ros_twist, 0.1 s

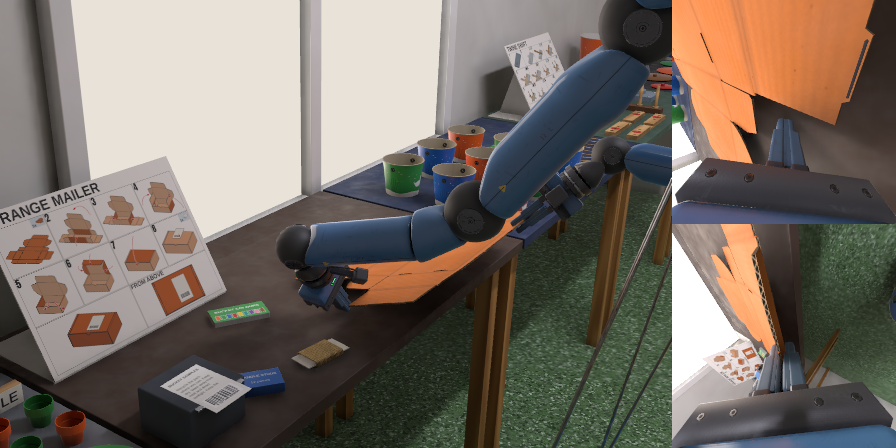R 344 -94 902, 63 38 -67, -73 -1 -69, 7. L 569 212 783, 0 -64 -77, -1 77 -64, 0. Base. Camera -217 1376 1513, 53 -76 -37, -82 -57 1

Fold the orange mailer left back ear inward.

right_twist: {linear: {x: 0.001, y: 0.004, z: 0.004}, angular: {x: 0.00, y: 0.00, z: 0.00}}
right_gripper: {position: 0.000}
left_twist: {linear: {x: 0.000, y: 0.000, z: 0.000}, angular: {x: 0.00, y: 0.00, z: 0.00}}
left_gripper: {position: 0.000}
cmd_vel: {linear: {x: 0.000, y: 0.000}, angular: {z: 0.00}}
